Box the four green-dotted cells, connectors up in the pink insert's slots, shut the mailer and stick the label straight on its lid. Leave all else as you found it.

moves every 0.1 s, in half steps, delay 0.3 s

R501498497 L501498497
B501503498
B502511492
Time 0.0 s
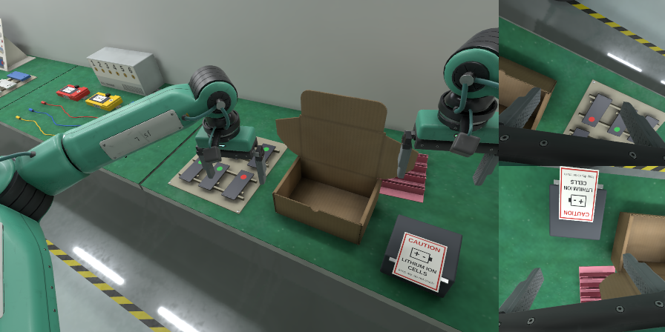C544 R573613347500600500404500529110e631572276 L478622369500600500404500528110e393579331

B504523485
B507534477
B510544470
B512553465
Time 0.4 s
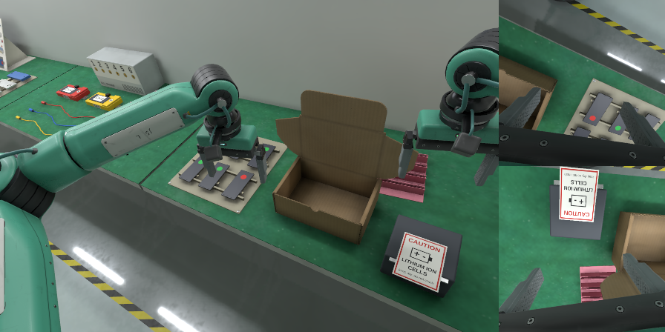C544 R572613347499600500405499532110e628572275 L478622372500600500405500531110e392579336

B513558461
B515563457
B515564456
B515566455
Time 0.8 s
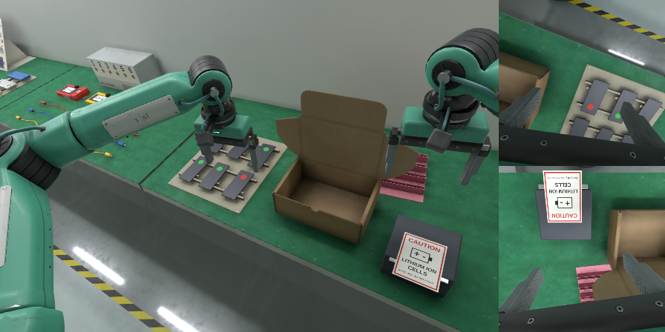C544 R565613351500600500409500542110e615572272 L474622385500600500409500541110e386579357

B514563457
B514561459
B512555463
B510547468
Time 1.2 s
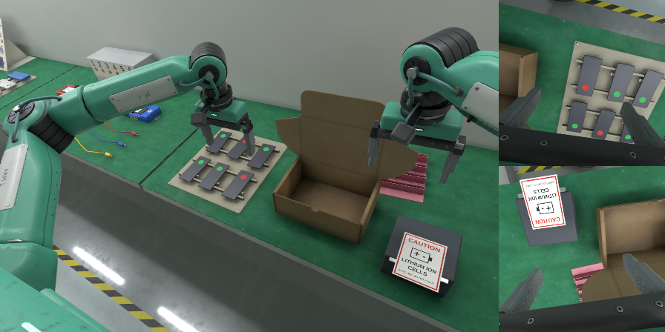C544 R559613354500600500414500552110e598572270 L473622399500600500414500551110e382579384

B508538474
B506527481
B504516489
hold
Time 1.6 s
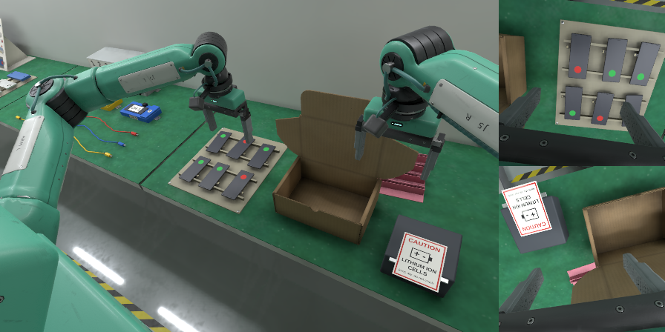C544 R554613358500600500420500560110e585572270 L473622411500600500419500559110e381579404

hold
hold
hold
hold
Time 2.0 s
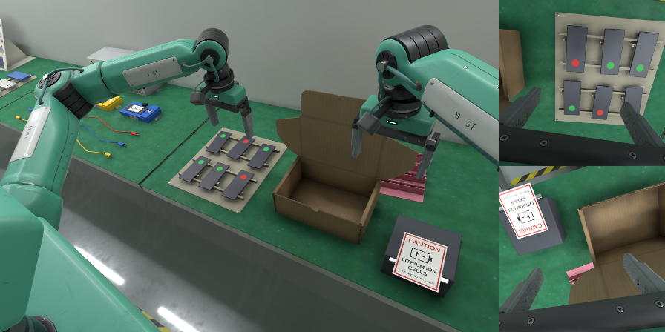C544 R554613359500600500421500561110e582572271 L474622413500600500421500561110e381579409

hold
L499498498
hold
hold
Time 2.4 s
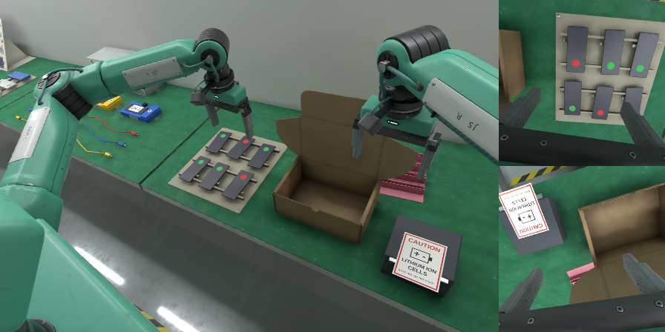C544 R554613359500600500421500561110e582572271 L473622413500600500421500561110e381579409

R510486490500508500460 L483502494501500495500
R526470480500518500460 L463508489504498486500
R543450470500530500460 L433512481507496475500
R559438466500540500481 L410518476510496469500
R566452487502546499500 L394522474509496464500
R571476519499548498500 L394522474508496463500
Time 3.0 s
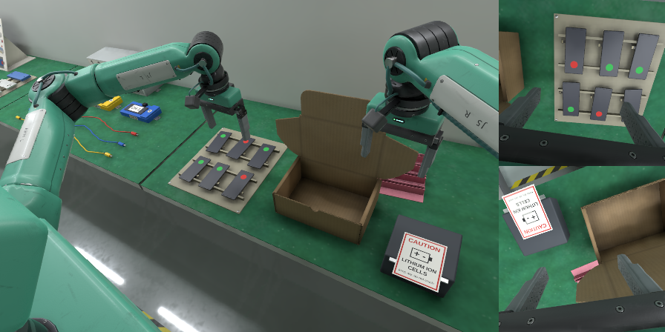C544 R560608355499600500429500571067e583570267 L466624411510599503420506560110e368583407

R573510557499550498500 L407520475508496465500
R570532584499550498500e472508574 L427514482506498474500
R567544595500548500500e463514591 L456508488503498485500
R566546598502548499500 L480502493
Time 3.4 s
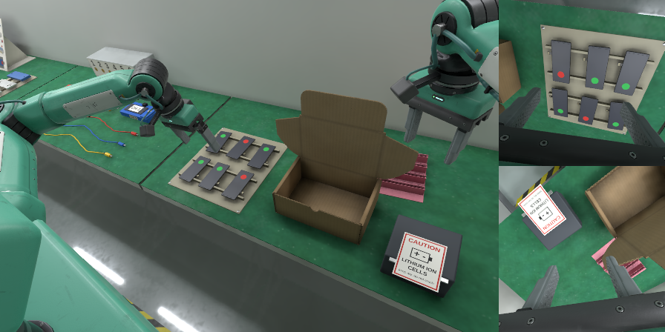C544 R572601356499600500454500589066e582568268 L447628406533594510422521559110e334592391

R556554592501548497500
R540562585501548497500 L501498497500500500500
R510578573502546496500
R484592560502546496500
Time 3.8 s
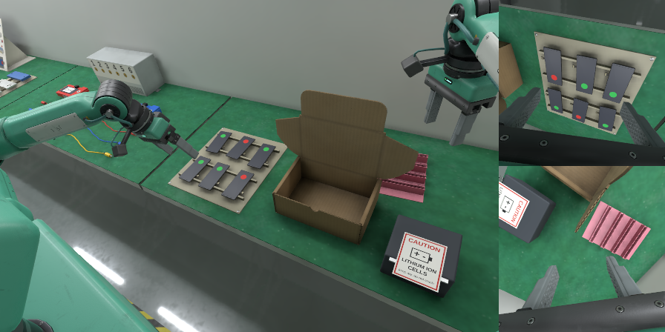C544 R588612379499600499493501600066e573572288 L439630405542590512423527558110e325594384

R469600550501542497500
R465596543502540499500
R471574530502530499500
R481546518502520499500
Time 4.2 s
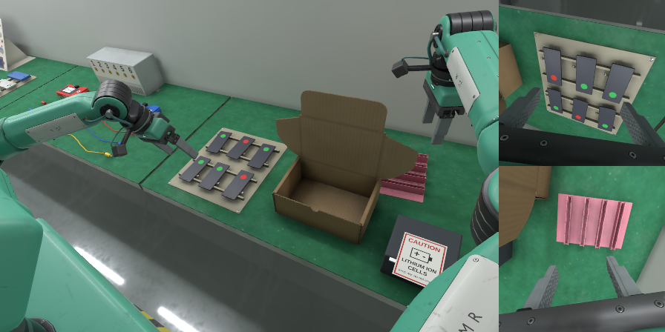C544 R588628392500600499523501597066e564582303 L438630405542590513423528558110e325594383

R491522508
hold
hold
hold
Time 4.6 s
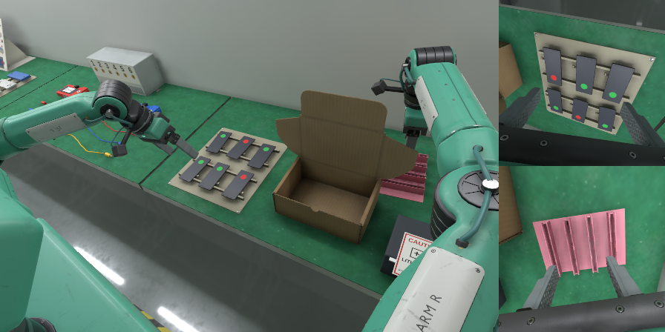C544 R583642398500600500542500591066e560588308 L438630405542590512423528558110e325594383

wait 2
R499496494 L500496496
hold
R499496494
hold
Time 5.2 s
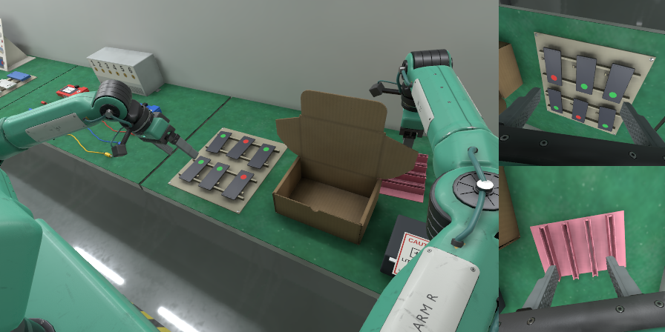C544 R582642398500600500542500591066e561588307 L438630405542590512423528558110e325594383

hold
R501510497500500500497
R502524496500502500500
R503542494
